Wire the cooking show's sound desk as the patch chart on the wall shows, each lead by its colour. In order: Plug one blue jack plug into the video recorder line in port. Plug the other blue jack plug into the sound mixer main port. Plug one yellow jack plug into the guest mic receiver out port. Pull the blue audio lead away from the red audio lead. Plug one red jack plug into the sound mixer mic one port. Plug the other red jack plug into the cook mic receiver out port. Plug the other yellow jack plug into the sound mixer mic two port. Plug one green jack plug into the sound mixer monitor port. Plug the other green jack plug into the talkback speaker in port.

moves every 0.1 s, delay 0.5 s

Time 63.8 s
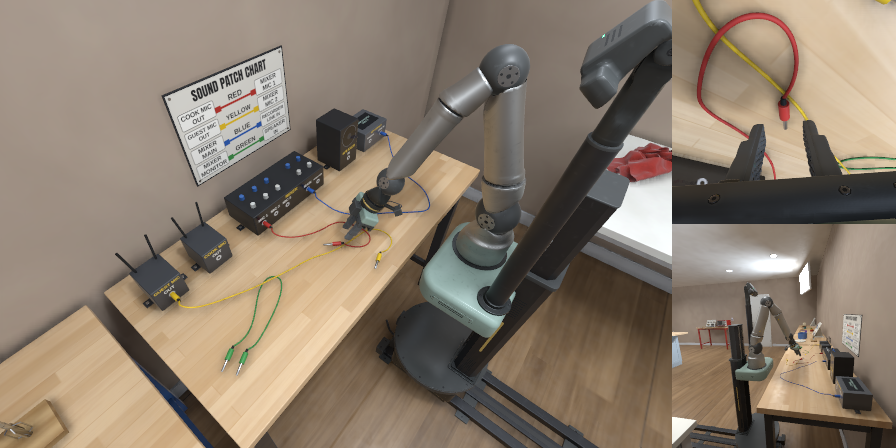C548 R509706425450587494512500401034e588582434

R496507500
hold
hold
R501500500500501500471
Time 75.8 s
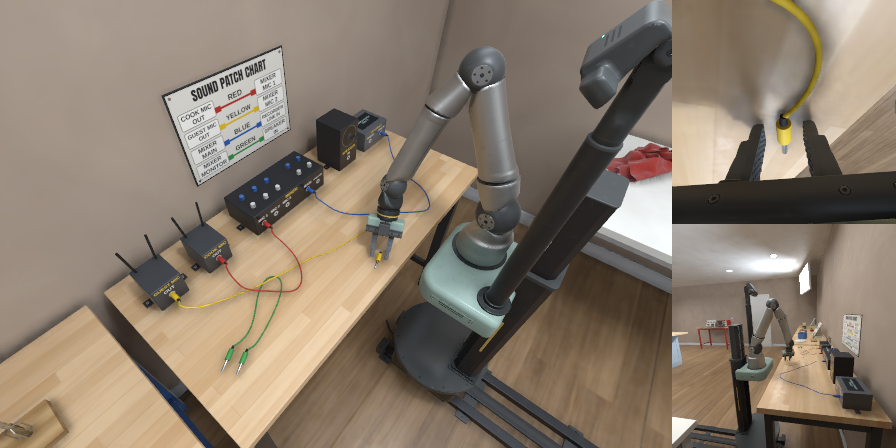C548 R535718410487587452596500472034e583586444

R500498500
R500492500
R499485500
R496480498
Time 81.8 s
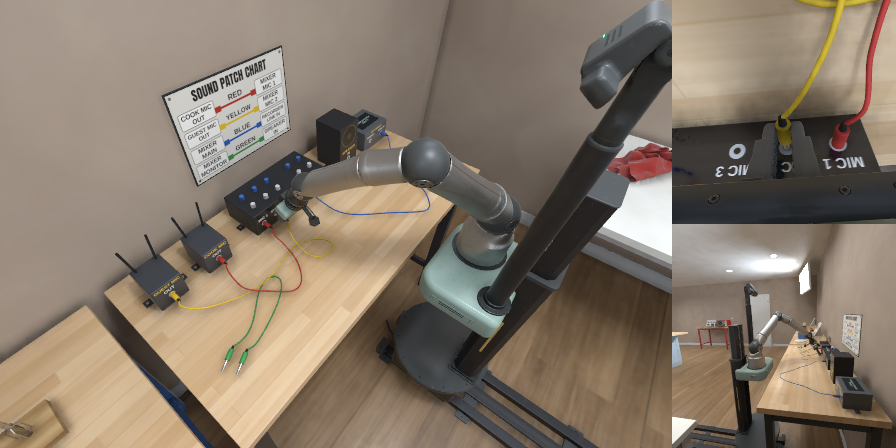C548 R457710445462587531437500422012e546609390

R495499505
hold
R496499504
R499499502
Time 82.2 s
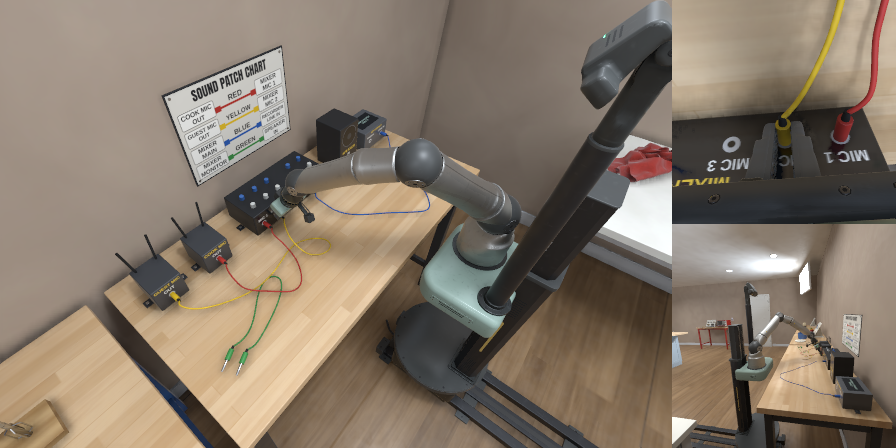C548 R454710447463588530437500422012e543612392

R501499500
R502499500
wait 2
R502499500500500500516
hold
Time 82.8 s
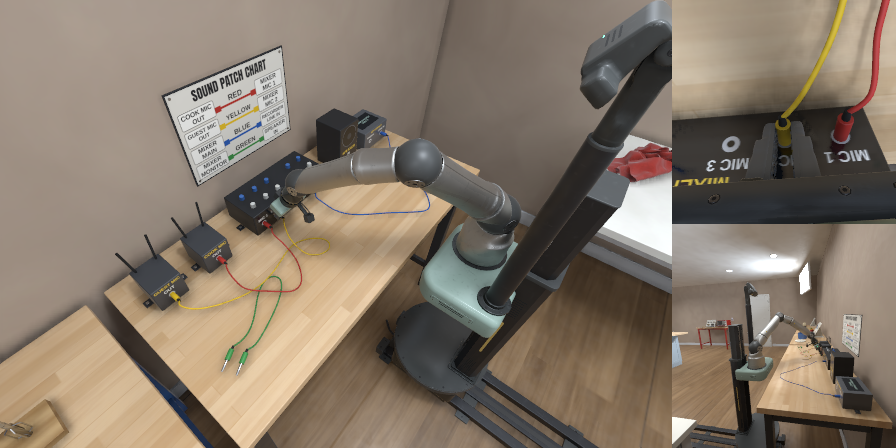C548 R454710447463588530437500422012e543611392

hold
hold
R502495498
R506485495
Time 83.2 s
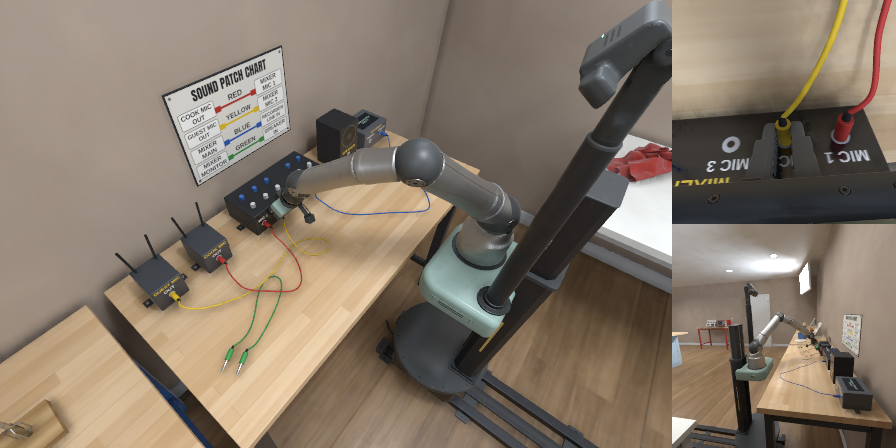C548 R454711447462587530438500422012e543611392

R509477489500499500500
R510473482500496500500
R506478476500491500500
R499488471500486501500
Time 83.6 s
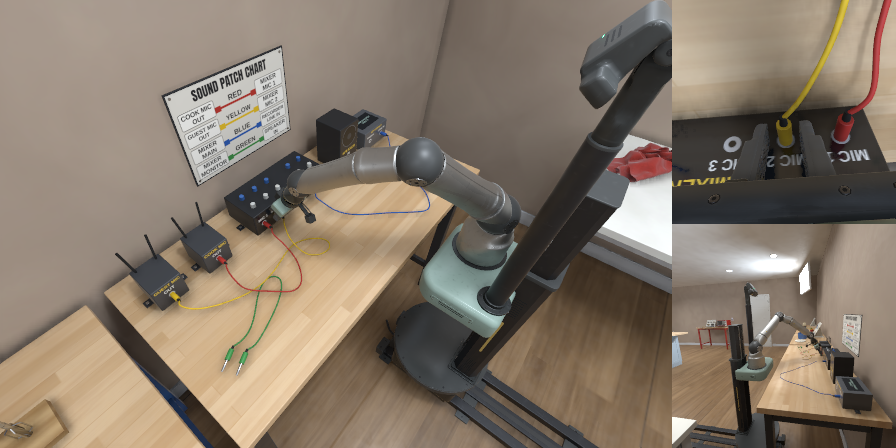C548 R454709447462587530438500422028e544610392

R494497469500484501503
R492499468500483501500
R492500468500482501500
R492500468499482501500
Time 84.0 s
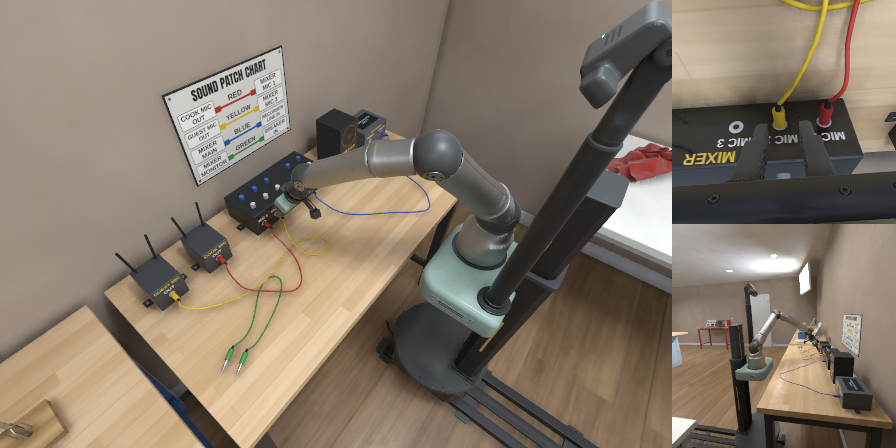C548 R458699439459587528444500417028e553602390

R493500468499482500500
R493499468499482501500
R492499468499482501500
R492500468499482501500
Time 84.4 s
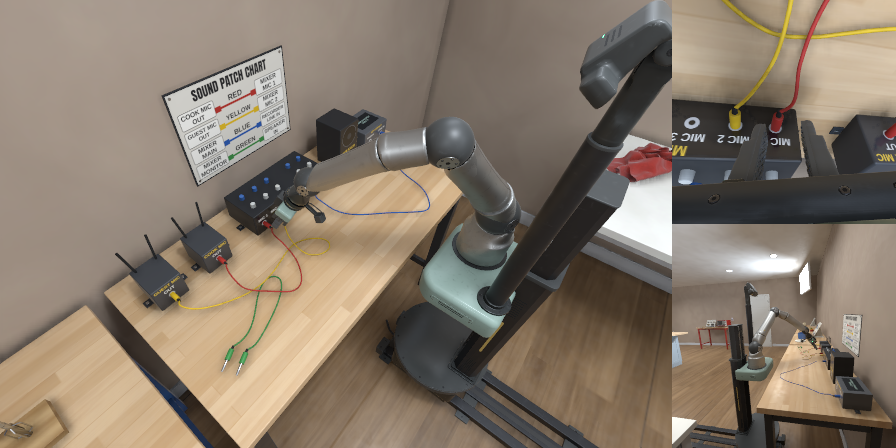C548 R456698427453586518464499407031e556599392

R493501468499482501500e496502510
R493501469500482501500e495503509
R493502468500482501500e492504511
R493503469499482501500e491505512
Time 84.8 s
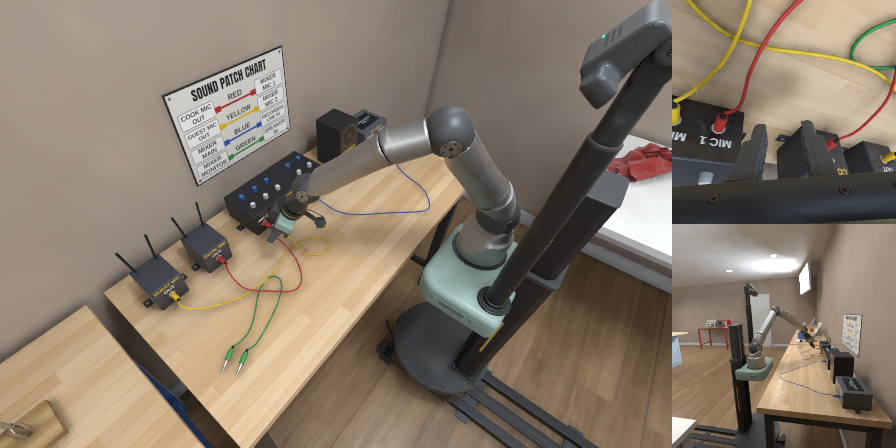C548 R452698411449586501494498400031e556597400

R492503469499482501503
R492503469499482501500
R493503469499482501500
R493503470499483501500
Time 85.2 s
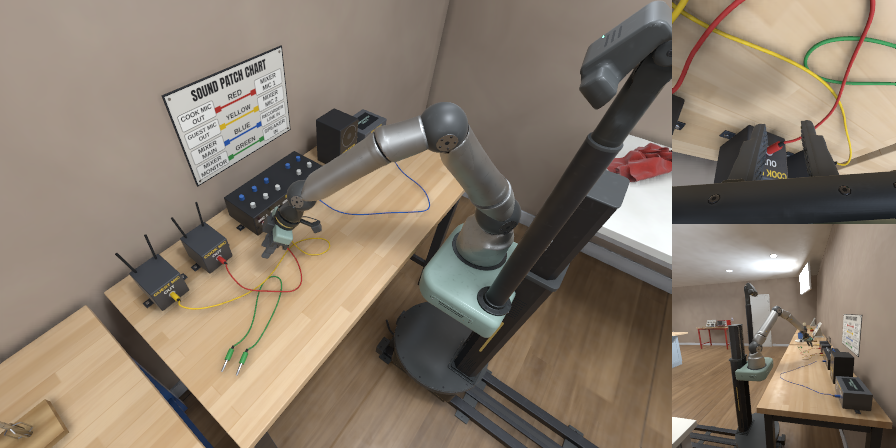C548 R449698397449585487522498402031e554598405

R492504470499482501500
R492504470500482501500
R493505470500482501500
R493505470499482501500
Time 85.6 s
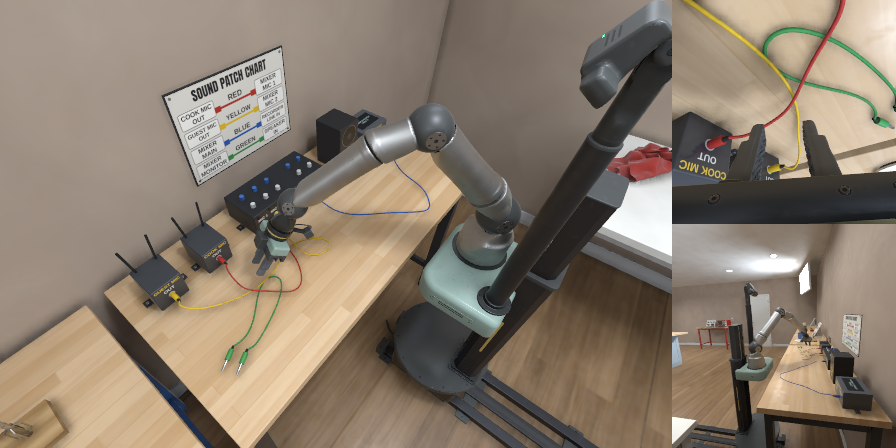C548 R446700383454584472548497412034e549602409

R492506472499483501500
R492506471499483501500
R493506470499482501500
R493505471499482501500
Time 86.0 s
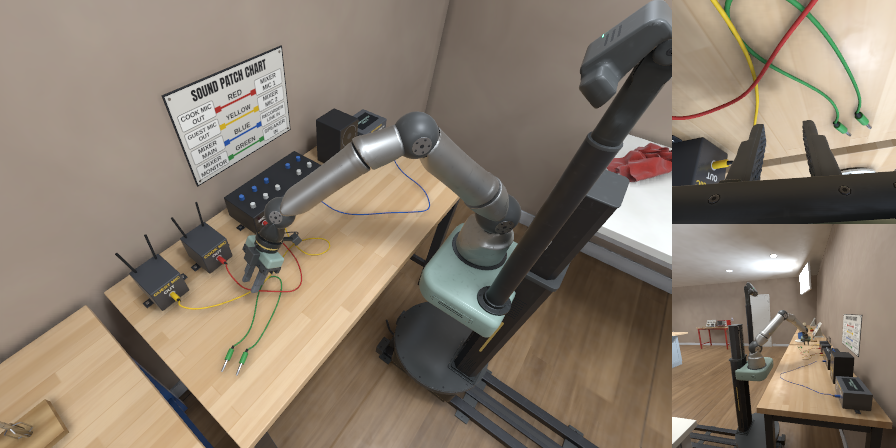C548 R443701371461584462568498427034e544607410

R493505472500482501500
R493506472500483501500
R493506476499486501500
R495504482499489501500
